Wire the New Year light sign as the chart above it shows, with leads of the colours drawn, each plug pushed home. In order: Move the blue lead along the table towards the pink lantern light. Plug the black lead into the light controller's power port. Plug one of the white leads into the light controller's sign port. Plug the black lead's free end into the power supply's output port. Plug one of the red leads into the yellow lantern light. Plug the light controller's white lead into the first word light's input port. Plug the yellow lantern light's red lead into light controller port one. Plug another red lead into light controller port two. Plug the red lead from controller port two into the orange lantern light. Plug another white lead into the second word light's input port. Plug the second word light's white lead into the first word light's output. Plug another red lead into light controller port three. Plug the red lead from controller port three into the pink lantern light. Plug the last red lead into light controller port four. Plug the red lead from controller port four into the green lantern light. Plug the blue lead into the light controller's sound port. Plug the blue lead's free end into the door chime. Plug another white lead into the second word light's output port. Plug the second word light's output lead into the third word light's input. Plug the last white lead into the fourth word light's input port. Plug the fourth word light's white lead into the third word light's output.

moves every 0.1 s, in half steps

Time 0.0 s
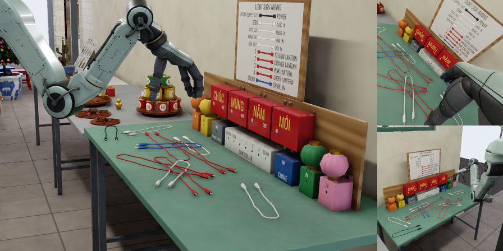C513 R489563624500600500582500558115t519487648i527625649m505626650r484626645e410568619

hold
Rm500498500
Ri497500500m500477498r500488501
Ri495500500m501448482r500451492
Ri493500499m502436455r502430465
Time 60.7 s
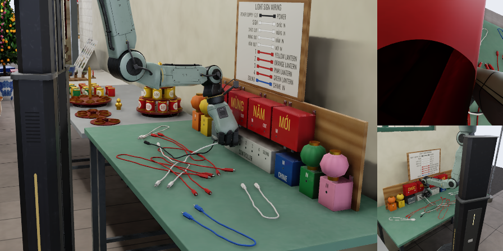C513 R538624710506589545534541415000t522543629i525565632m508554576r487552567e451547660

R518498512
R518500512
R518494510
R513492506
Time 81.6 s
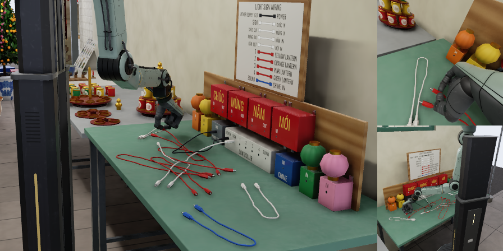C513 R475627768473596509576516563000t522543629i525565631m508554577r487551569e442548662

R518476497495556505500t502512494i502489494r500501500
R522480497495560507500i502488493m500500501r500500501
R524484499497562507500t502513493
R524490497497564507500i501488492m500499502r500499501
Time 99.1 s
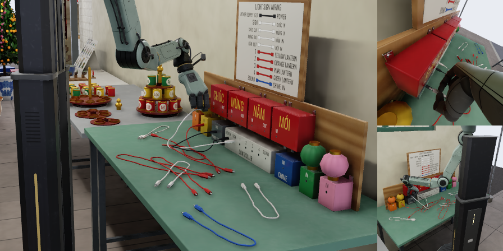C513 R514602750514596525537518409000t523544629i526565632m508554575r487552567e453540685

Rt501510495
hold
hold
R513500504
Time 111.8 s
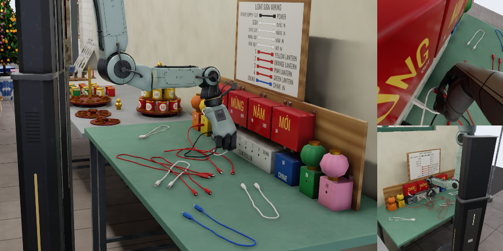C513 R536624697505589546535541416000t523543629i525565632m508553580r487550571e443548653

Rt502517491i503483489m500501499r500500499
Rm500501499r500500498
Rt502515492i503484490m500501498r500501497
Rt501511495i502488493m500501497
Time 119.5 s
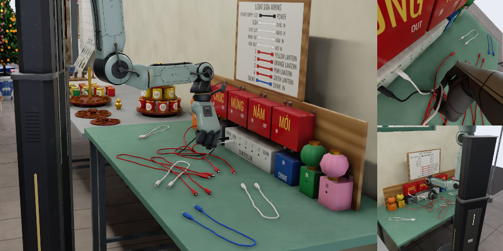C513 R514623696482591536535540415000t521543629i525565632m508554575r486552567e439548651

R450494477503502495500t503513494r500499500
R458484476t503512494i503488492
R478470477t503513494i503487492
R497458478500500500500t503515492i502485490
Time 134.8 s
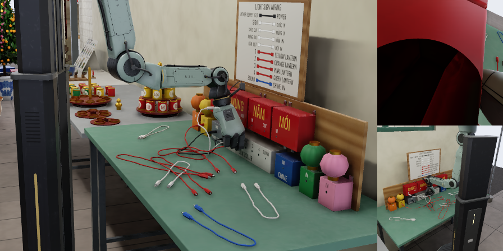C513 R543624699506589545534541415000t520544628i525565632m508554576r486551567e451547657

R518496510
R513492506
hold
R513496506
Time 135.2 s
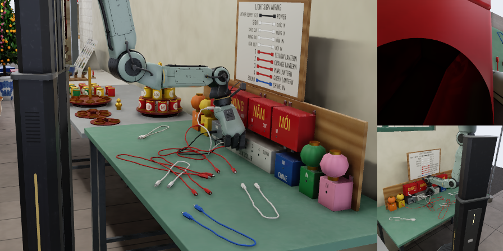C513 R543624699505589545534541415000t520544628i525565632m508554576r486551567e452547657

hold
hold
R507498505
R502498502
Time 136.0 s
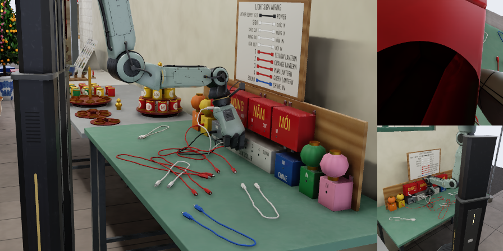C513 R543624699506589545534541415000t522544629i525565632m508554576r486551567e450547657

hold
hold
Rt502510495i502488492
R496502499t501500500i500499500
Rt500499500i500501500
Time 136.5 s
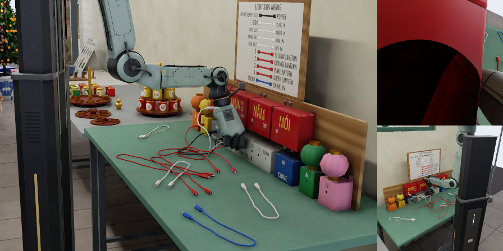C513 R542624699506589545534541415000t522543629i525565632m508554576r486551567e451547657

hold
R498500498t500499500i500501500
Rt500498500i500502500
Rt500495500i500506500m500500501r500500501
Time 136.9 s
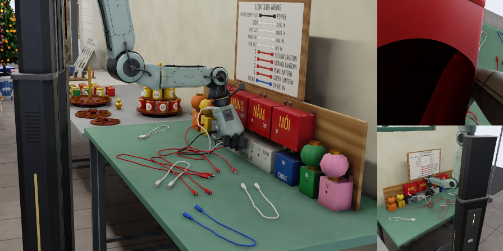C513 R542624699506589545534541415001t522541629i525567632m508554576r486551567e450547657

Rt500492500i499510499m500499506r500498506
Rt500494500m500499507r501497508
Rt500498500m500500507r501497508
R498496500t500501500m499500507r500499506
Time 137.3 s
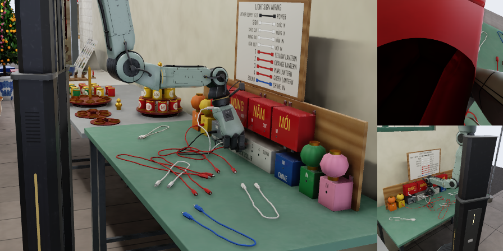C513 R542624699506589545534541415011t522535629i524577631m508553584r487548576e450547657

R491476495m499499506r500500504
R482454490500502498500r500501503
R473434482497516496500m500500502
R468428474493528495500r500500501
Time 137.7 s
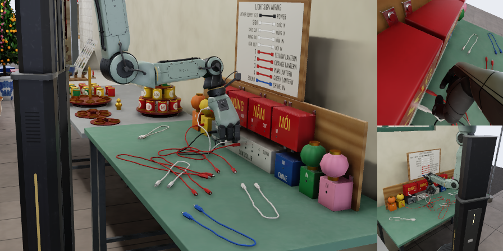C513 R538613696511590543528539412010t522536629i524577631m508552589r487549579e445548654

R477444467491534495500
R486468462491536495500m500500501
R496486458490538497500
R502498459490538497500
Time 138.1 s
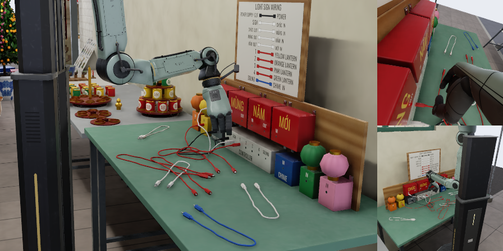C513 R536606687525592531504532405010t522536629i524577631m508553590r487548580e443548653

R504506461490538497500
R502508461490538497500
R502512459488538498500
R502518459488536500500
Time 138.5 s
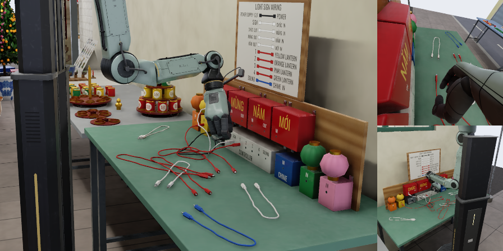C513 R536609677533593515477524406010t522536629i524577631m508553590r487548580e446548655

R504524459488536500500
R504532457488538500500
R503542453488536502500
R503548451490532501500
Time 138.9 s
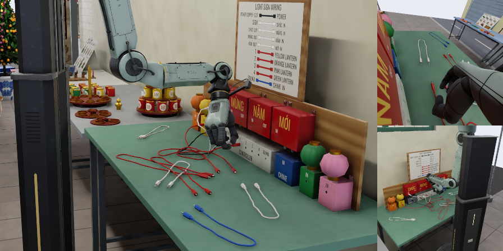C513 R537617667535594498452516414010t522536629i524577631m508553590r487548580e452547657

R502546455492524501500
R501538465496514501500
R501520482498506500500
hold
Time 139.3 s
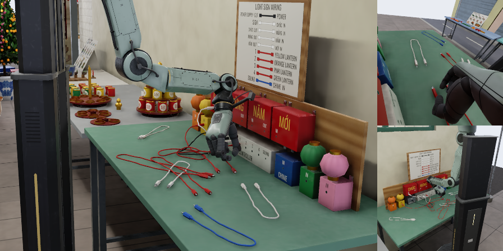C513 R538624660534594492444514419010t522536629i524577631m508553590r487548580e456546658

hold
R498500500
hold
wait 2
R503512493502508500500
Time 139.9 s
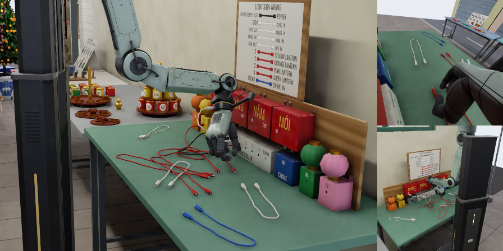C513 R538623660534594492444513418010t522536629i524577631m508553590r487548580e456546658

R506526487502516500500
R508534487502518500500
R507534491502516498500
R501530494
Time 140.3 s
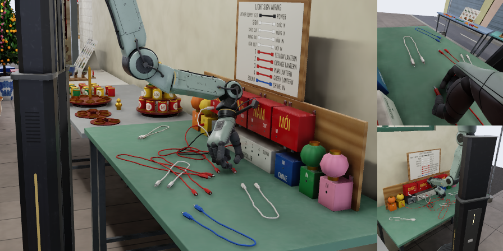C513 R539630657534594489434515426010t522536629i524577631m508553590r487548580e462545659

R502524498
R500512500
hold
Ri500499500
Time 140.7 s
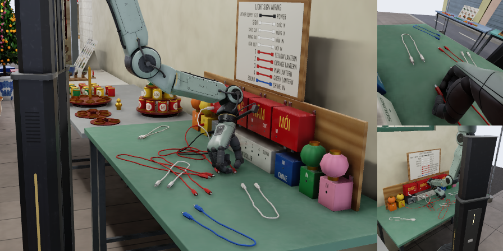C513 R539633657534593489434515427010t522536629i524577631m508552590r487548580e464544660

R500502498
Rt500501500i500498500
R500502500t500504500i500495500
R500502502i500495500
Ri501494500
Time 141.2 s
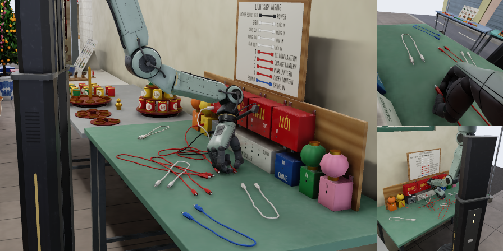C513 R539633657533594489434515427005t522539629i524573631m508552590r487548580e464544660

Rt501502500i501494500
Ri501494500
Rt500503500i500494500
Rt500502498i500496497
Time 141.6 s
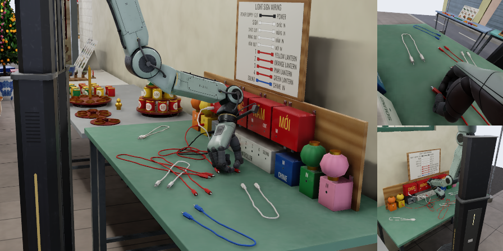C513 R539633657533594489434515427000t522541629i525566632m508552590r487548580e464544660

Rt501511494i502490493m500500497r500500497
Rt503518490i504484489m500500496r500500496
Rt503520488i504483488
Rt502518491i503484491m500500496r500500496
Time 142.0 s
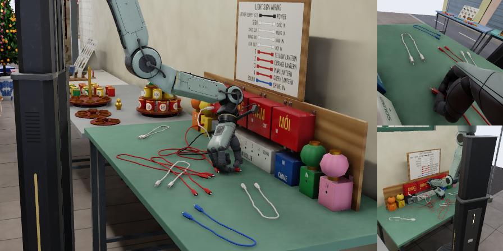C513 R539634657534594489434515427000t522542628i525565630m508552586r487548576e464544660

Rt502516492i503487493m500500496
R500500500t501514493i502488494m500500496r500500497
Rt501510495i502492495m500500496r500501497
R500500500500502500500m500500496r500501497
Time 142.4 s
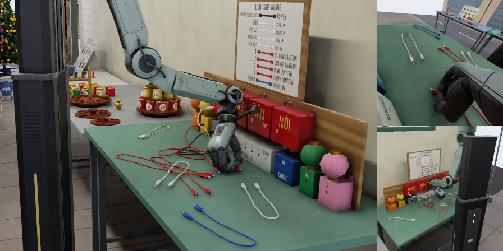C513 R539634657534593489434515427000t522542629i527565631m508553581r487549572e464544660

Rm500500496r500501497
Rm500500497r500501497
R500492500
R500480500t502510495i501491495m500501498r499501498
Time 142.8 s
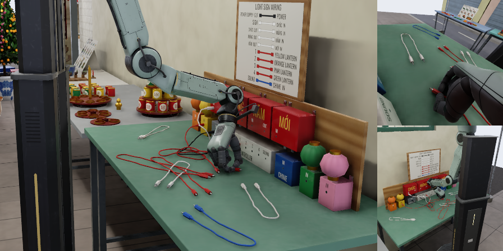C513 R539633657534593489433515427000t522542629i526565631m508553577r487550568e464544660

R500474500
R500476500
R500486498
R500494500
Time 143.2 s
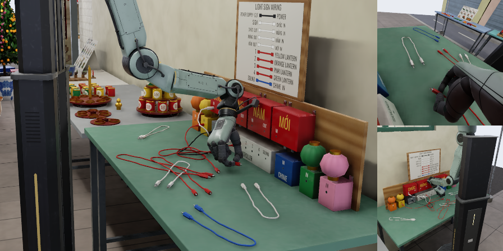C513 R539628657534593489433515427000t522542629i525565631m508554575r486551567e462545659

hold
hold
hold
R486486498
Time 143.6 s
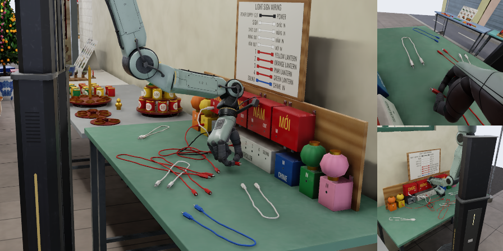C513 R539628657534593489433515427000t522542629i525565631m508554575r486551567e462545659

R469470498502496500500
R456464506504482499500t503511494i502490494r500501500
R450464515508468497500t503514492i503488492
R453474521510460497500t503516491i503485491
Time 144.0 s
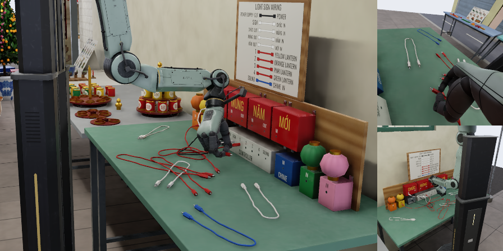C513 R529620660536593499446519418000t522542629i525565631m508554575r486552567e448548654

R461484526510456499500t503518489i504484489
R472494530510456499500t503520488i504482488
R478500531512456500500t503521487i504481487
R484502531512454500500t503520488i504482488
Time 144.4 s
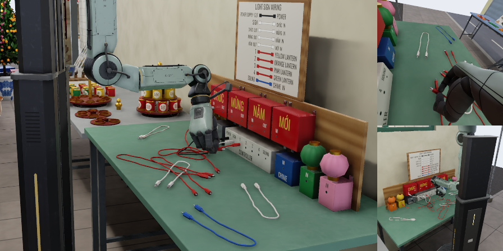C513 R523619667533593518476527407000t523542629i525564631m508554575r486552567e434548647

R492502531512454500500t503519489i504484489
R503504534510454503500
R511506535511456504500t503520488i504482488
R526508537511456504500t503518490i504484490
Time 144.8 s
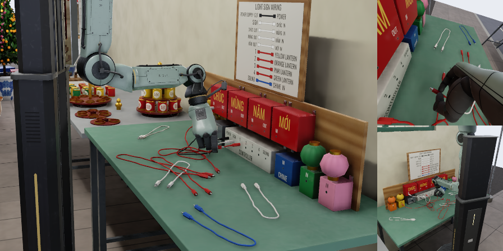C513 R524620676521591535508534406000t523542629i525564631m508554575r486552567e429548645

R540512539511456504500t503520488i504482488
R554514541509458505500t503521487i504481487
R568516539507464505500
R563512529504478501500
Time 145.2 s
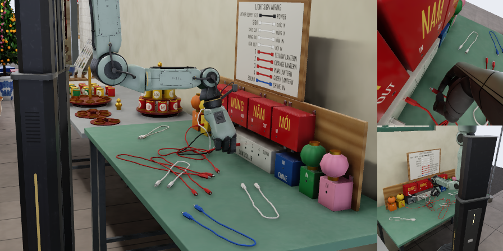C513 R536623685506589545534540415000t523542629i525565631m508554575r486552567e438548650

R547508517
R525504508
hold
Rt503521488i504482488
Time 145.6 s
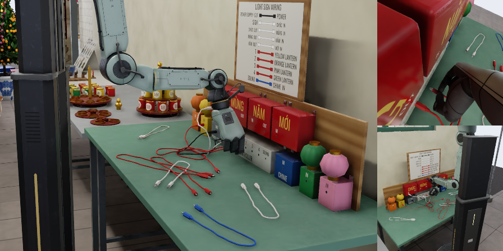C513 R541624687506589545535540415000t523542629i525565631m508554575r486552567e445548652

Rt503517491i503486491m500501499r500501499
Rt502512493i502489493
Rt502510494i502492495
hold
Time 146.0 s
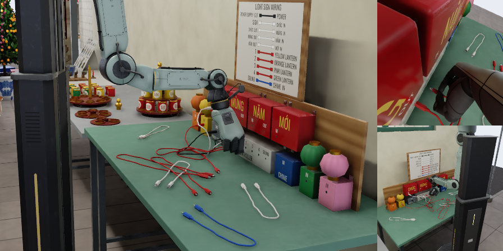C513 R541624687506589545535540415000t523542629i525565631m508555574r486553566e444548652

Rm500500501r500499501
hold
hold
R510502503
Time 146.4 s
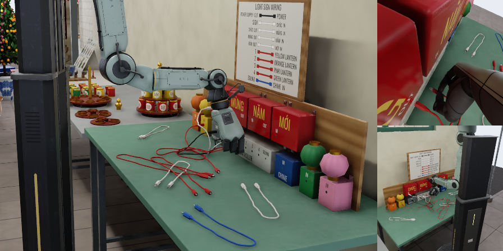C513 R541624687506589545535540415000t523542629i526565631m508555575r486552567e444548652

R519504507
R517502508500500502500
R511500504
R508500501
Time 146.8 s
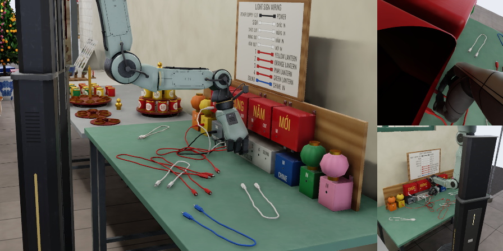C513 R544625688505589545534541415000t523542629i526565631m508555575r486552567e448548654

R506500501
Rt502511494i501490494
Rt502513493i501488493
Rt503515492i503487492
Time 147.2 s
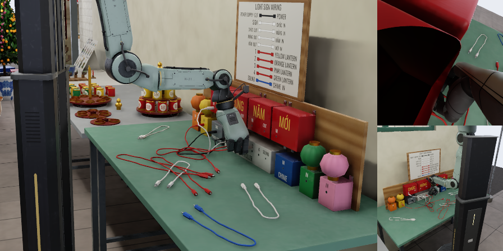C513 R545625688505589545534541415000t522542628i525565631m508555575r486552567e449548654

R502500502t503518490i503485490
Rt504521488i504482488
R504498501i504481487
R507498503
R508498503t504521487
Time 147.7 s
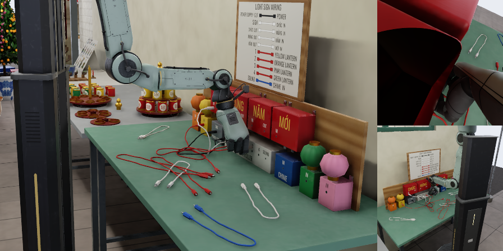C513 R545624688505589545534541415000t523543629i525565631m508555575r486552567e449548654

R511498504
R513496506
R515496506
R517496506
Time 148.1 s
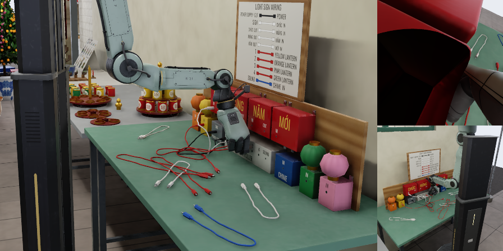C513 R546624688505589545534541415000t522543628i525565631m508555575r486552567e450547655

R519494507
R520498509
R520500511
R515496506
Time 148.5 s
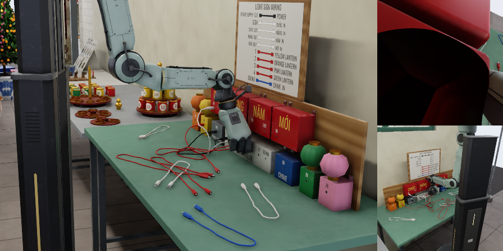C513 R547624689505589545534541415000t521543628i525565631m508555575r486552567e451547655

R515492506
hold
R513496506502500498500
hold
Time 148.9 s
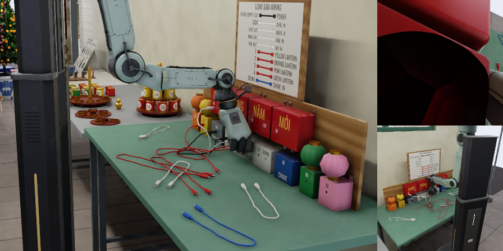C513 R547624689505589545534541415000t521543628i525565631m508555575r486552567e451547655

hold
R509498505
R502498502
R496500499
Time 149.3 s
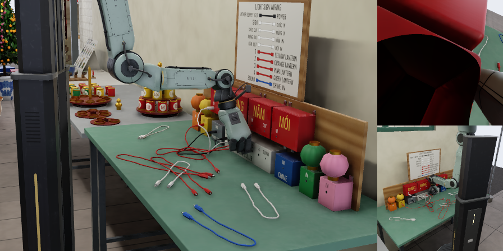C513 R547624689506589546535541416000t522543628i525565631m508555575r486552567e451547655

R492500497
R492500497t504519489i503482488
Rt504520488
R493500497t504521488i504481487
hold
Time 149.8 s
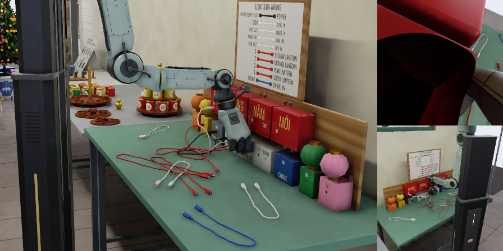C513 R546624689506589546535541416000t523543629i525565631m508555575r486552567e450547654

Rt503516491i503485491
Rt501506497i501495497
R495502497t500499500i501500500
Ri501501500
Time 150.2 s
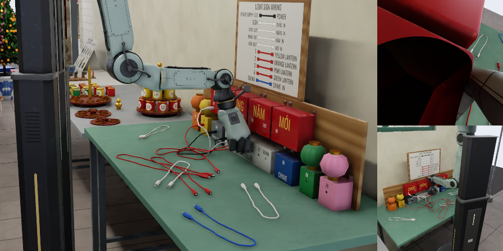C513 R546624688506589546535541416000t523542629i525565631m508555575r486552567e450547654

Rt500499500
Rt500499500i500502500
R498498500t500497500i500504500
R492488497t500493500i499509500m500499504r500499503
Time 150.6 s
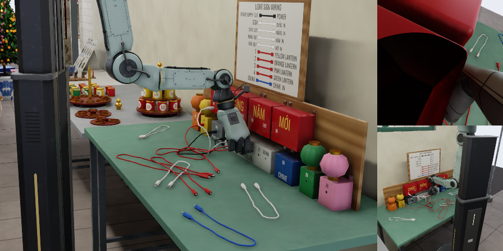C513 R546624688506589546534541416001t523541629i526567631m508555575r486552567e449548654

R483476492t499493500i498509499m500499507r500499506
R474466490t499496500m500500507r500499506
R470460488t499500500m500500507r500499507
R474466490t500502500m500499506r501499506
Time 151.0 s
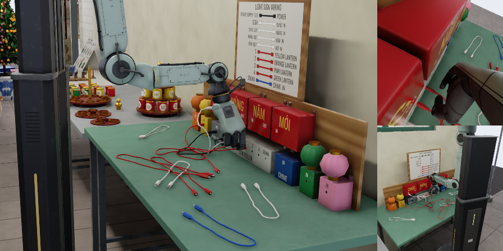C513 R541617686506589545534541415011t522535629i524576630m508554584r486550574e443548652

R483476492m500499505r501498505
R492488497t500501500m500499504
Rm500500502
R500500500
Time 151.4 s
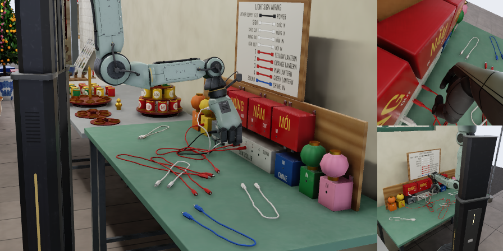C513 R538614685506589546535541416009t522536629i524576630m508552589r487548579e441548651

hold
hold
R493504491498512500500
R485508480494524499500
R480510475492536499500
